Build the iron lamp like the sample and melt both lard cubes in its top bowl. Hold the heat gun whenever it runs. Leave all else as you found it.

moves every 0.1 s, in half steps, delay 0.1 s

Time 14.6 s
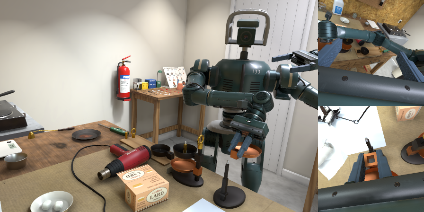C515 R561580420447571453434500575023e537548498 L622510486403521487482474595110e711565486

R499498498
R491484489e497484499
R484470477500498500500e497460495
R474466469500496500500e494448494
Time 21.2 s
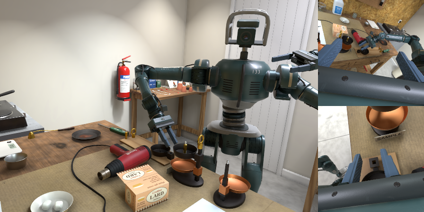C515 R517604482548571448427500432036e477537578 L622510486403521487482474595110e711565486

R504552495
R502548496
R501536497500502500464
R502518499
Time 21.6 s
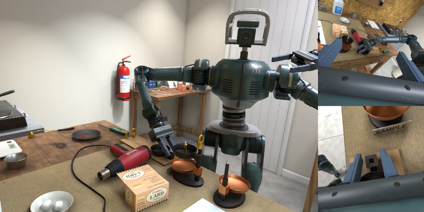C515 R517614481548571448427500432027e477539573 L622510486403521487482474595110e711565486

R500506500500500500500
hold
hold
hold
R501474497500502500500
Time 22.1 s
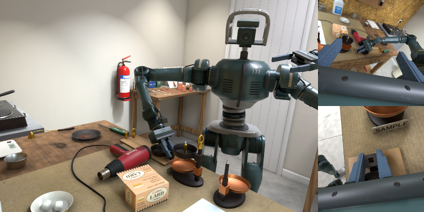C515 R518615481548571448427500432023e477539573 L622510486403521487482474595110e711565486

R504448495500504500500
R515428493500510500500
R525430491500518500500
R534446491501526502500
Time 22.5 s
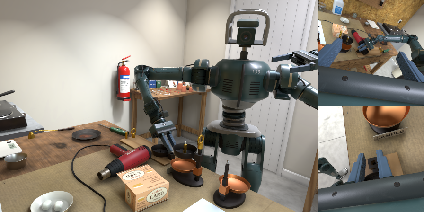C515 R520603480545571446423500436021e477536577 L622510486403521487482474595110e711565486

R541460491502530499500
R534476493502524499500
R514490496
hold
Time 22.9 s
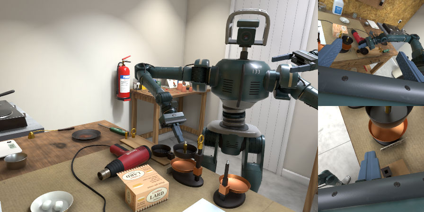C515 R527596478534571439413500451000e476535576 L622510486403521487482474595110e711565486

hold
R487506506500492500540
R474512511500482500540
R462518514500476500540
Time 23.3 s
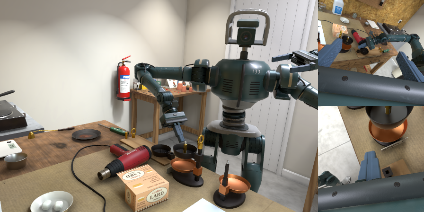C515 R525597479536572441415500448005e477535578 L622510486403521487482474595110e711565486

R458518516499474498535
R466516514497476499500
R478510509497482499500
R489504505
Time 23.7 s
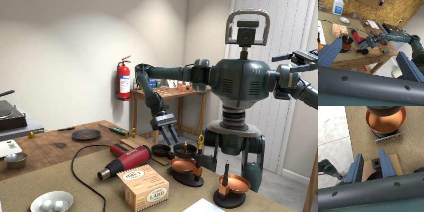C515 R517600482547571447425500434041e477536580 L622510486403521487482474595110e711565486

hold
hold
hold
R502518496500500500492
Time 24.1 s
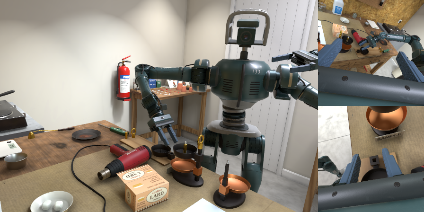C515 R516600482548571448427500432044e477536580 L622510486403521487482474595110e711565486

R503538493
R505550492
R506554491500502500500
R506546494
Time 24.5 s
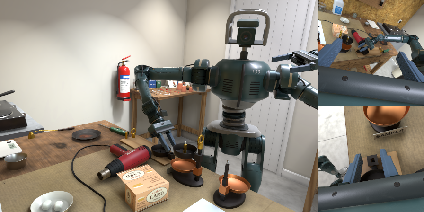C515 R517610480548571448426500432036e476538575 L622510486403521487482474595110e711565486

R504534495500502500464
R502518496
hold
hold
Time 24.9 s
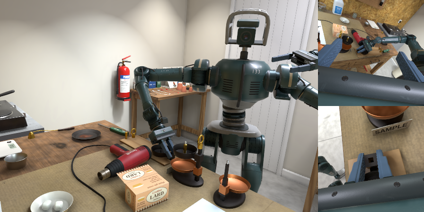C515 R518614480548571447426500433023e477539572 L622510486403521487482474595110e711565486

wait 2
R499474498
R501440497
R502402496500502500500
R505382497500504500500
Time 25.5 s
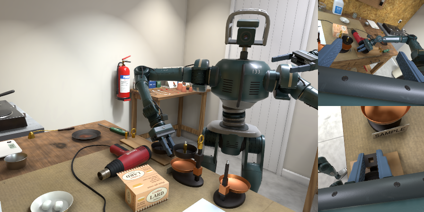C515 R518606479547571447426500433023e476537576 L621510486403521487482474595110e711565486

R509388492500508500500
R515408486501512502500e503480508
R527428476501522502500e502476487
R540442466500534500500
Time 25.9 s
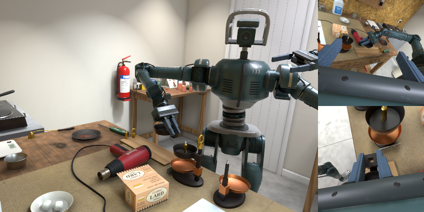C515 R520584477542571444420500440023e477532578 L622510486403521487482474595110e711565486

R547452462500542500500
R549460462502544499500
R548464460502544499500e506478423
R554460455500550500500e516484396
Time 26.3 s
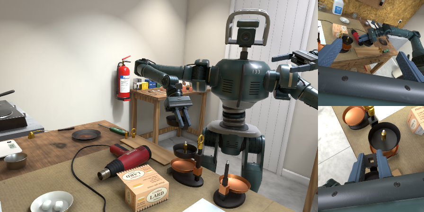C515 R531574469524571434406500466023e477527565 L622510486403521487482474595110e711565486

R560458449500556500500e530476371
R565460441499562498500e552460352
R565466434499566498500
R563482423500566500500
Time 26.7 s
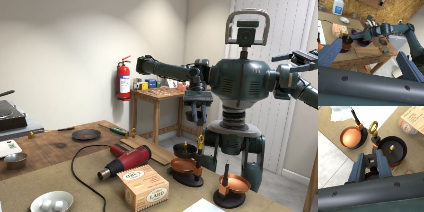C515 R544566457495571429400500507023e488520535 L622510486403521487482474595110e711565486

R559500414500564500500
R557522406500562500500
R549540401500556500500
R536554407500546500500
